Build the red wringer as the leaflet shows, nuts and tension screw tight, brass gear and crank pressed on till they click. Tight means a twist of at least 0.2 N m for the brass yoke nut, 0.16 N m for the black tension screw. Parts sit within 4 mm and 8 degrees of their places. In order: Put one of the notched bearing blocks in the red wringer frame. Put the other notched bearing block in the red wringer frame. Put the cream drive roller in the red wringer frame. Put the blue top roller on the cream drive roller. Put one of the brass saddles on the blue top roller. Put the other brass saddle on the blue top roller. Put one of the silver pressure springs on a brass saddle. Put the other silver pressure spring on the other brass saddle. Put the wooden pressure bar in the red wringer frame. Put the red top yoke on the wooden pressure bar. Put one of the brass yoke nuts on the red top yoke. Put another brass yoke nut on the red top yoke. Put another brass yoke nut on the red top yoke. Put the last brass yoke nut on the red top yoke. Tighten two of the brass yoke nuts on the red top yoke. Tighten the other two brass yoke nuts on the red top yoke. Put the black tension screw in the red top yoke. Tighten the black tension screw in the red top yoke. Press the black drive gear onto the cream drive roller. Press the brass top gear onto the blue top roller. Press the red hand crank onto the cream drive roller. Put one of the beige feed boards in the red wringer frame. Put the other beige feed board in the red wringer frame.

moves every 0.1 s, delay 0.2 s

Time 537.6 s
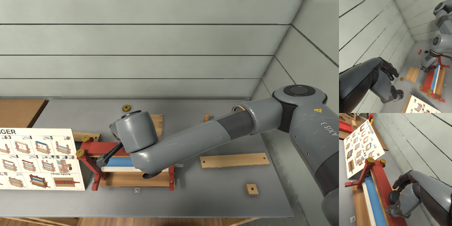C551 R465618315501600500426501567048t517514623i526579625m506579624r487540567e575564309 L413541312500600500443500418037t517480624i526426625m506426625r487460567e385522210 E500550

R500499501499455501500
R500499502500459501500
R500499502500462500500
R500499501499462500500e485506504
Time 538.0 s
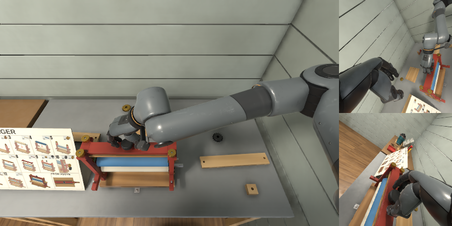C551 R466618315501600500400501503048t517514623i526579625m506579624r487540567e577549311 L413540312500600500443500418037t517480624i526426625m506426625r487460567e386521210 E500550

R500499500499461500500e482525503
R500499499499463500500
R500499500499469500500
R500500499499478500500
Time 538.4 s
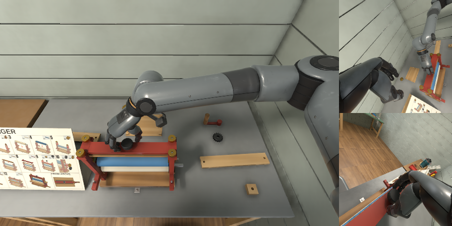C551 R466618316500600501411500454048t517514623i526579625m506579624r487540567e572553312 L413540312500600500443500418037t517480624i526426625m506426625r487460567e386521210 E500550

R499500499499489499500
hold
R501499500
hold
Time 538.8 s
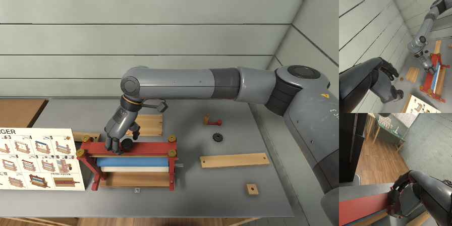C551 R466618316500600499432500427048t517514623i526579625m506579624r487540567e564557313 L413540312500600500443500418037t517480624i526426625m506426625r487460567e386521210 E500550

Rt500505500i499495500m500495500
Rt500511500i499489500m500490500
Rt500504500i500498500m500499500
Rt501511498i500495499m500496499r500500498
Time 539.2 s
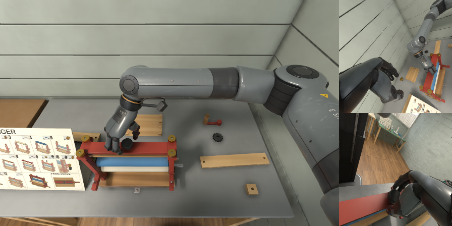C551 R466618315500600499432500427044t517516623i526576625m506577624r487540567e564557313 L413540312500600500443500418037t517480624i526426625m506426625r487460567e386521210 E500550

Rt502518496i499492498m500493498r500500497
Rt502526493i499486497m500487496
R500500500t502519495i499489497m500491497r500500497
Rt502519495i499487497m500491498r500500497
